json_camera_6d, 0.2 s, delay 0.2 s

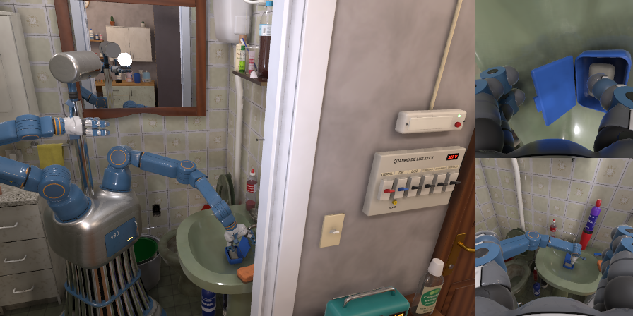R -512 -126 1157, 82 -11 56, 56 29 -78, 115, tips 0 -72 116, 15 70 117, -15 70 117. L 27 408 1470, 45 80 40, -88 47 4, 72, tips 0 48 116, 15 -47 117, -16 -46 117. Camera 1701, 4 -93 -37
{"right": {"position": [-0.512, -0.126, 1.157], "rotation": [0.074, -0.951, -0.300, 0.563, 0.288, -0.775], "gripper": 0.115, "thumb": [0.000, -0.072, 0.116], "index": [0.015, 0.070, 0.117], "middle": [-0.015, 0.070, 0.117]}, "left": {"position": [0.027, 0.408, 1.470], "rotation": [0.160, 0.367, -0.916, -0.881, 0.472, 0.036], "gripper": 0.072, "thumb": [0.000, 0.048, 0.116], "index": [0.015, -0.047, 0.117], "middle": [-0.016, -0.046, 0.117]}}

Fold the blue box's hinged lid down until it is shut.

{"right": {"position": [-0.512, -0.126, 1.157], "rotation": [0.073, -0.951, -0.299, 0.563, 0.287, -0.775], "gripper": 0.115, "thumb": [0.000, -0.072, 0.116], "index": [0.015, 0.070, 0.117], "middle": [-0.015, 0.070, 0.117]}, "left": {"position": [0.030, 0.430, 1.487], "rotation": [0.102, 0.392, -0.914, -0.889, 0.448, 0.093], "gripper": 0.074, "thumb": [0.000, 0.049, 0.116], "index": [0.015, -0.047, 0.117], "middle": [-0.016, -0.047, 0.117]}}
